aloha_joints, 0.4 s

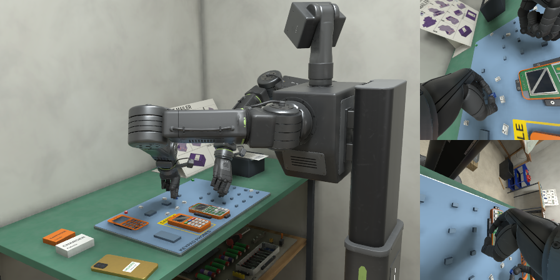R joints 99 26 -121 115 102 -33 -68, 389 7 47, 37 11 -92, -70 68 -20, 2, tips 15 29 90, 15 51 92, 5 36 62, -8 34 56, -18 33 50. L joints 96 42 -118 105 84 -37 6, 496 107 43, -6 12 -99, -51 85 14, 0, tips 14 -31 91, 15 -48 92, 5 -36 59, -8 -34 52, -18 -34 47. Torso joints 730. Base. Camera -352 1107 545, 56 -80 -23, -82 -57 -3
[1.677, 0.728, -2.057, 1.830, 1.473, -0.645, 0.105, 0.00, 0.014, -0.031, 0.091, 0.015, -0.048, 0.092, 0.005, -0.036, 0.059, -0.008, -0.034, 0.052, -0.018, -0.034, 0.047, 1.734, 0.459, -2.112, 2.003, 1.788, -0.583, -1.191, 0.02, 0.015, 0.029, 0.090, 0.015, 0.051, 0.092, 0.005, 0.036, 0.062, -0.008, 0.034, 0.056, -0.018, 0.033, 0.050, 0.730, 0.000, 0.000, 0.000]

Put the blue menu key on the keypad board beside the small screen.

[1.572, 0.750, -2.001, 2.261, 0.701, -1.119, 1.460, 0.00, 0.015, -0.034, 0.090, 0.016, -0.046, 0.090, 0.005, -0.036, 0.059, -0.008, -0.034, 0.053, -0.017, -0.034, 0.047, 1.728, 0.653, -2.121, 2.120, 1.162, -0.584, -0.209, 0.02, 0.015, 0.029, 0.090, 0.015, 0.050, 0.092, 0.005, 0.036, 0.063, -0.008, 0.034, 0.055, -0.018, 0.033, 0.051, 0.730, 0.000, 0.000, 0.000]
